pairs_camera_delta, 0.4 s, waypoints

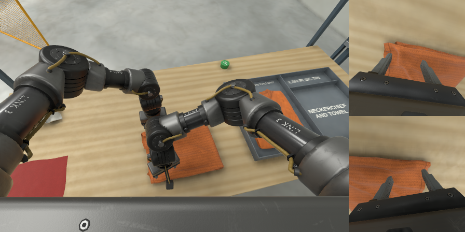R -39 227 712, 0 53 85, -88 40 -26, 75. L -89 52 810, 1 53 85, 98 -18 11, 75. Base. Head 0 58. Camera 797, 0 -53 -85

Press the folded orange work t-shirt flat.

R: position x=-2 y=+1 z=+2 rotation rx=+0.0 ry=+0.4 rz=+0.1 grip=-3 | L: position x=-2 y=+4 z=+2 grip=-3 | base forward=+0 left=+0 turn_left=+0.0
